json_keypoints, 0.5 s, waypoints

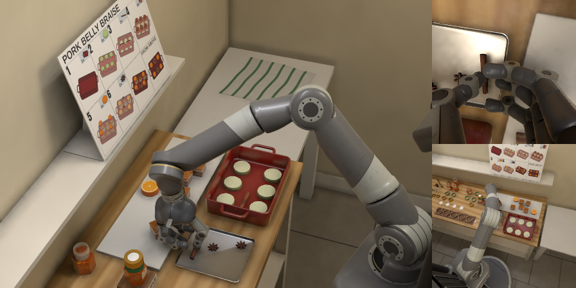R 593 232 31, -9 -4 -100, 92 39 -9, 15, tips 0 -43 176, 30 -18 147, 0 -4 167, -30 -18 147. Base. Camera -219 1076 1376, 48 -59 -65, -78 -62 -1
{"arm": {"points": [603.0, 237.1, 150.5, 576.4, 225.5, 32.7, 608.8, 239.4, 29.3], "thumb": [0.0, -42.9, 175.6], "index": [30.3, -18.4, 147.3], "middle": [0.0, -4.1, 167.0], "ring": [-30.3, -18.4, 147.3]}, "base": [0.0, 0.0, 0.000]}

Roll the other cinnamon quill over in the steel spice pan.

{"arm": {"points": [586.3, 237.4, 154.3, 556.5, 224.7, 36.8, 596.0, 241.5, 32.9], "thumb": [0.0, -49.4, 176.3], "index": [30.3, -19.0, 146.8], "middle": [0.0, -4.0, 166.9], "ring": [-30.3, -19.0, 146.8]}, "base": [0.1, 0.0, 0.000]}
